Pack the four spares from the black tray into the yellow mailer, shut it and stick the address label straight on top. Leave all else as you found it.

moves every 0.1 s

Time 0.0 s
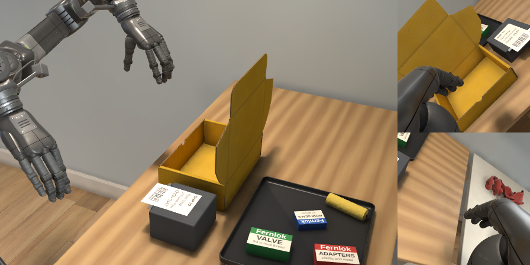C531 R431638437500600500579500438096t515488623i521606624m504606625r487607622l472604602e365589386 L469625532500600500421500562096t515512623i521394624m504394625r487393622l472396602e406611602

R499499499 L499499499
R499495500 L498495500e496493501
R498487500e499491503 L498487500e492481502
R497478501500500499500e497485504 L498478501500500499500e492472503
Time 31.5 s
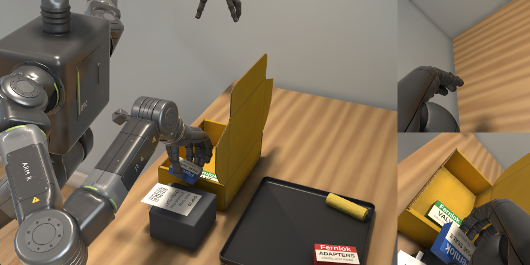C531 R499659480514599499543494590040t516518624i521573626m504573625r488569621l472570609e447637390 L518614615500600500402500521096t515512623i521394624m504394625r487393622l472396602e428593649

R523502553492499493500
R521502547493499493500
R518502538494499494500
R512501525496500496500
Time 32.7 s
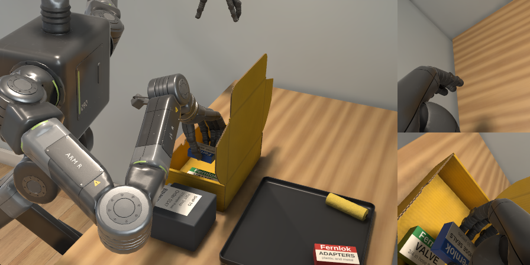C531 R508661499523597489542500591040t516518624i521573626m504573625r487569621l472570609e472641411 L518614615500600500402500521096t515512623i521394624m504394625r487393622l472396602e428593649

R500528499
R500532499
R500528499
R500522499
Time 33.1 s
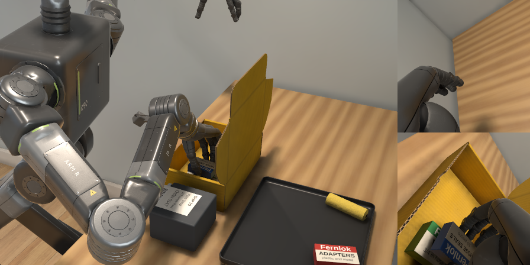C531 R508673499523597489542500591040t516518624i521573626m504573625r487569621l472570609e468647410 L518614615500600500402500521096t515512623i521394624m504394625r487393622l472396602e428593649

R500514499
R500507499
hold
hold
Rt501511499i499494499m500495499
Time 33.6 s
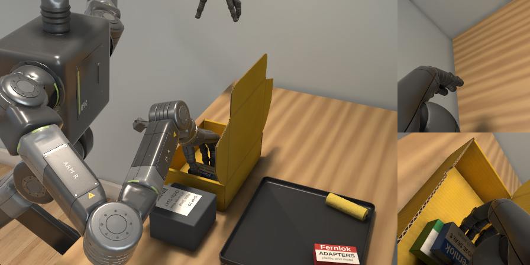C531 R508676499524597489542500591040t516518624i521573626m504573625r487568621l472570609e466649410 L518614615500600500402500521096t515512623i521394624m504394625r487393622l472396602e428593649

Rt500504500i500498500m500498500
Rt500499500i500501500m500501500l500501500
Rt500499500i500501500m500501500r500502500l500502500
Rt500499500i500502500m500502500r500503500l500503500
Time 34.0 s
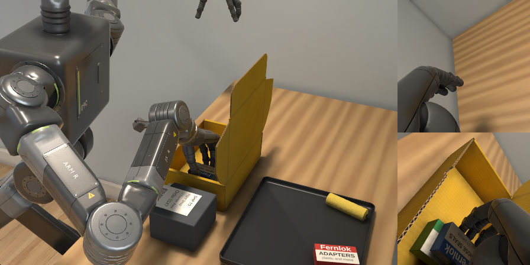C531 R508676499524597489542500591043t516516624i521575626m504574626r487569621l472571609e466649410 L518614615500600500402500521096t515512623i521394624m504394625r487393622l472396602e428593649

Rt500498500i500502500m500502500r500504500l500503500
Rt500495500i500506500m500506500r500508500l500507500
R500499499t500495500i500507500m500507500r500511500l500512500
Rt499497500
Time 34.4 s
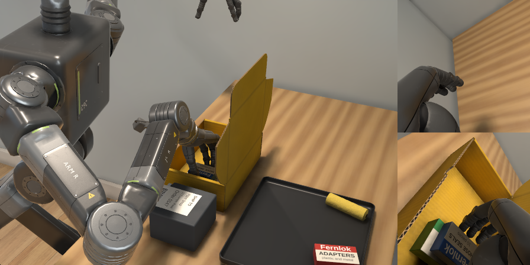C531 R508676499523597489542500591053t516512625i521580626m504580626r487577621l472579610e466649410 L518614615500600500402500521096t515512623i521394624m504394625r487393622l472396602e428593649

hold
Rr500502500
hold
R500497499
R500486499
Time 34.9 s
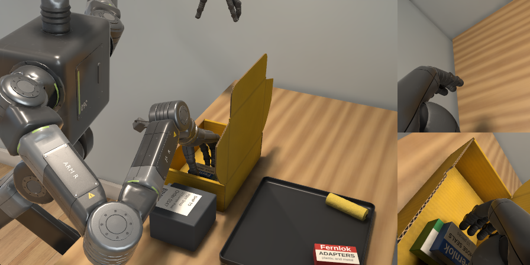C531 R508675499523597489542500591056t515511624i521583626m504582626r487582621l472584609e466649410 L518614615500600500402500521096t515512623i521394624m504394625r487393622l472396602e428593649

R500473499
R499459497
R496454491
R489459477503500503500
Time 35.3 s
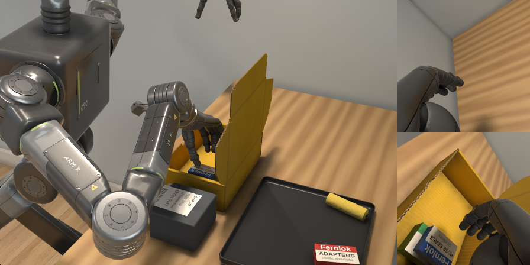C531 R507662498524597489542500591056t515511624i521583626m504582626r487582621l472584609e471642409 L518614615500600500402500521096t515512623i521394624m504394625r487393622l472396602e428593649

R483471461507501506500
R478487450509501507500
R476498446510501507500
R476503446509501507500
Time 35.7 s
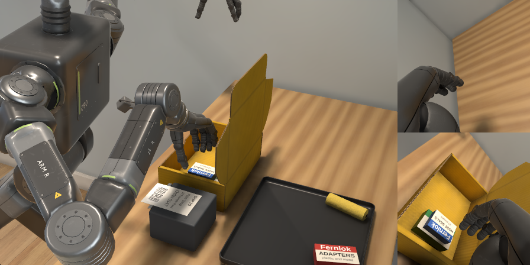C531 R499655481516599499543494590056t515511624i521583626m504582626r487582621l472584609e453638394 L518614614500600500402500521096t515512623i521394624m504394625r487393622l472396602e428593649

R479504446508501507500e427482465
R482504444508501507500e427475472
R488504443509500508500e435473481
R499504442511501509500
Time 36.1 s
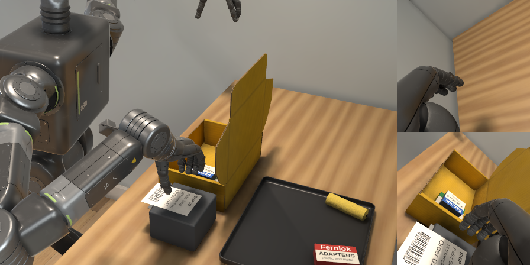C531 R492656460506599511545487588056t515511624i521583626m504582626r487582621l472584609e425630382 L518614615500600500402500521096t515512623i521394624m504394625r487393622l472396602e428593649

R512503444512501510500
R529503454511500508500
R542502465507498505500
R550503476501495498500
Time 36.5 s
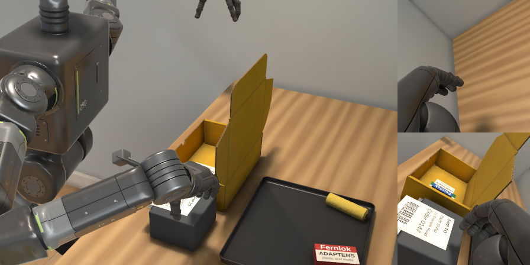C531 R501657442496597525547480586056t515511624i521583626m504582626r487582621l472584609e423630382 L518613614500600500402500521096t515512623i521394624m504394625r487393622l472396602e427593649

R552503484494494491500
R554504489491493488500
R555504492490494488500e546507516
R556504494491494488500e546504518
